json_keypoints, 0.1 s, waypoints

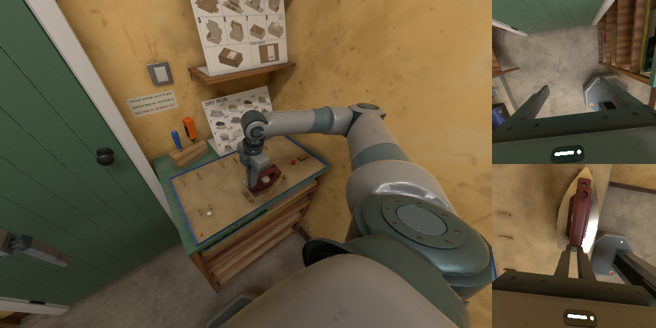R 459 -304 107, 0 0 -100, -100 1 0, 16. L 496 345 142, 0 0 -100, 0 -100 0, 128. Base. Head -34 44. Camera 123 -46 622, 59 -40 -70, -56 -83 0
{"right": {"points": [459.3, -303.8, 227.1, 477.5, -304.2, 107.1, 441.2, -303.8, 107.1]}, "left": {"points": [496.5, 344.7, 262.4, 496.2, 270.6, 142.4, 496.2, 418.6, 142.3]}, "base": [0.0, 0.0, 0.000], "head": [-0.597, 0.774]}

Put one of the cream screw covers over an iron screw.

{"right": {"points": [458.7, -304.0, 221.3, 473.2, -304.3, 101.3, 444.4, -303.7, 101.3]}, "left": {"points": [496.5, 345.1, 262.1, 496.4, 271.0, 142.2, 496.3, 419.0, 142.1]}, "base": [-0.6, 0.1, 0.000], "head": [-0.583, 0.777]}
